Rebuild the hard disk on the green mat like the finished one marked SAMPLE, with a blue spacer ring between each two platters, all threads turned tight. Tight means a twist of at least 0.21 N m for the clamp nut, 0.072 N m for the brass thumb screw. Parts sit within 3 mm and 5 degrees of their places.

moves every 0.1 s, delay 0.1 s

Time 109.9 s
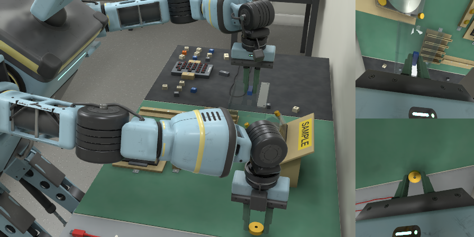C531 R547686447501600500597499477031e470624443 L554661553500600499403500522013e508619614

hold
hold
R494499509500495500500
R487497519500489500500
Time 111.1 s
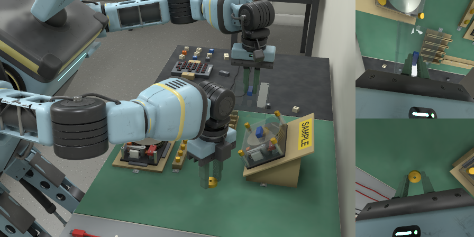C531 R521679483501600500560500580031e462614433 L554661553500600499403500522013e508619614

R473492539500453501500
R472493540500453500500e506493510
R472493541500453500500
R472493541500453501500
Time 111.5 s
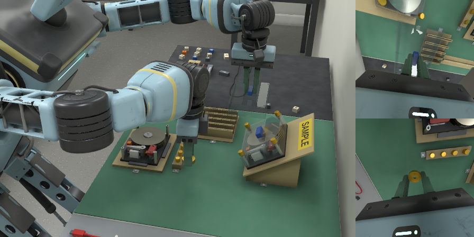C531 R508676501501600500492500600031e464612437 L554661553500600499403500522013e508618614

R470494542500453501500
R469494544501454501500e512495522
R468495546501457500500e514495528
R468497546500461500500
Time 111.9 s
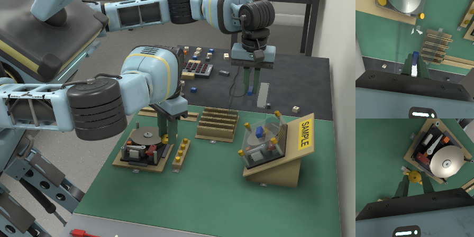C531 R494673520501600500430500571031e470611447 L554662553499600499403500522013e508619614

R472503539500469500500
R478508531500478500500
R487512519501487500500
R494514509501493501500
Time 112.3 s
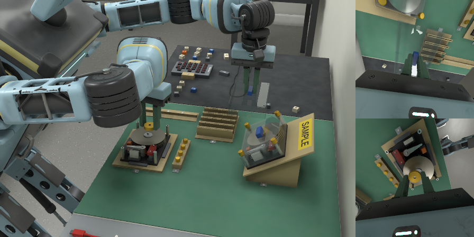C531 R484676534501600500409501541031e475613457 L554661553500600499403500522013e508619614

R498510502
R500503500500500500500
R500500500
hold
hold
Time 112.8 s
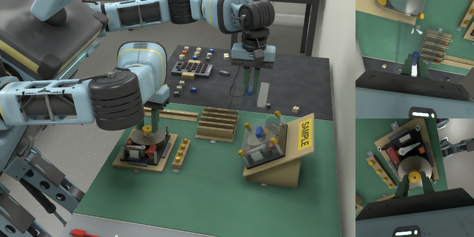C531 R484679535500600500408500539031e475615458 L554661553500600499403500522013e508619614

R500501500
R500502500
R500503500500500499500
R500503500
R500504500
